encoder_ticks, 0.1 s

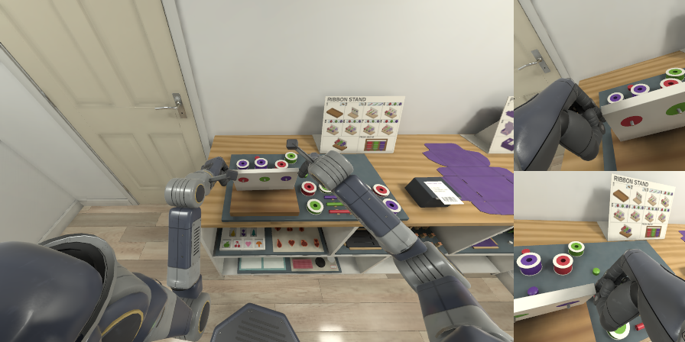R joints 20 57 -63 100 19 -89 82, 561 -25 190, 21 35 -91, 93 -35 8, 0, tips 21 44 80, 17 48 125, 6 43 75, -10 40 66, -22 38 60. L joints -13 10 20 127 1 -77 20, 494 219 179, 43 -23 -87, -86 -40 -32, 0, tips 21 -44 80, 16 -52 126, 6 -44 74, -10 -40 66, -22 -39 60. Torso joints 585. Base. Head 14 45. Camera 112 20 629, 68 17 -71, 25 -97 0
2276,2696,1328,3190,2263,1037,2983,0,21,44,80,17,48,125,6,43,75,-10,40,66,-22,38,60,1903,2165,2280,3493,2063,1172,2274,0,21,-44,80,16,-52,126,6,-44,74,-10,-40,66,-22,-39,60,585,0,0,2048,2210,2563

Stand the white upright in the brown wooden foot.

2260,2701,1330,3175,2270,1048,2983,0,22,44,81,21,29,116,6,43,75,-10,40,66,-22,38,60,1900,2178,2274,3478,2069,1174,2272,0,21,-44,81,17,-50,124,6,-43,74,-10,-40,66,-22,-39,60,585,0,0,2048,2210,2563
